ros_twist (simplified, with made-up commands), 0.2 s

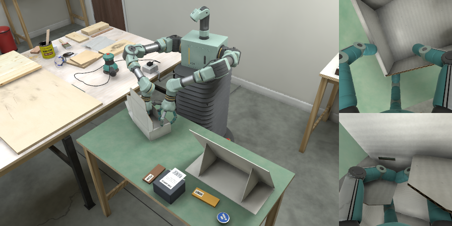R 581 -151 5, 29 -6 -95, -47 86 -20, 4, tips 0 -6 128, 2 5 128, -13 -13 132. L 586 26 72, 33 -10 -94, -31 -95 -1, 66, tips 0 41 144, 37 -22 141, -34 -19 143. Base. Camera 1721 837 1236, -65 -44 -62, -53 85 -4

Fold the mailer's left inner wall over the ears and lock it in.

right_twist: {linear: {x: 0.000, y: 0.000, z: 0.000}, angular: {x: 0.00, y: 0.00, z: 0.00}}
right_gripper: {position: 0.012}
right_thumb: {thumb_x: 0.000, thumb_y: 0.000, thumb_z: 0.000}
right_index: {index_x: 0.000, index_y: 0.000, index_z: 0.000}
right_middle: {middle_x: 0.000, middle_y: 0.000, middle_z: 0.000}
left_twist: {linear: {x: 0.001, y: -0.002, z: -0.021}, angular: {x: 0.00, y: 0.00, z: 0.00}}
left_gripper: {position: 0.064}
left_thumb: {thumb_x: 0.000, thumb_y: 0.000, thumb_z: 0.000}
left_index: {index_x: 0.000, index_y: 0.000, index_z: 0.000}
left_middle: {middle_x: 0.000, middle_y: 0.000, middle_z: 0.000}
cmd_vel: {linear: {x: 0.000, y: 0.000}, angular: {z: 0.00}}
